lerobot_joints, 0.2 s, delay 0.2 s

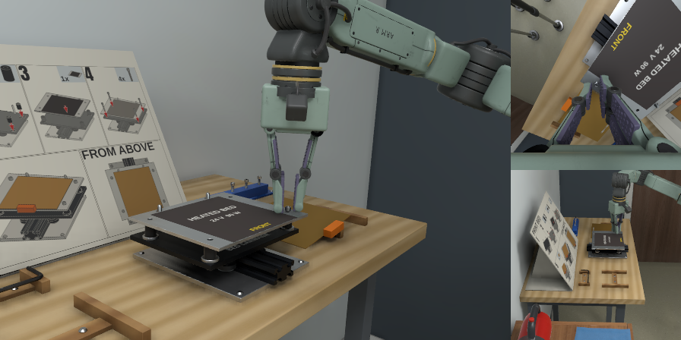R joints -9 104 -76 100 -73 101 -51, 460 427 83, 0 0 -100, 28 96 0, 13. Torso joints 584. Base. Camera -159 628 259, 95 -24 -21, -23 -97 5
{"j1.pos": -9.2, "j2.pos": 104.3, "j3.pos": -75.8, "j4.pos": 99.8, "j5.pos": -73.4, "j6.pos": 101.1, "j7.pos": -51.1, "grip.pos": 11, "t1.pos": 584.3, "forward.pos": 0.0, "left.pos": 0.0, "turn_left.pos": 0.0}

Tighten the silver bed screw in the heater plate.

{"j1.pos": -10.3, "j2.pos": 104.3, "j3.pos": -76.2, "j4.pos": 98.9, "j5.pos": -73.7, "j6.pos": 101.2, "j7.pos": -107.5, "grip.pos": 11, "t1.pos": 583.8, "forward.pos": 0.1, "left.pos": 0.0, "turn_left.pos": 0.0}
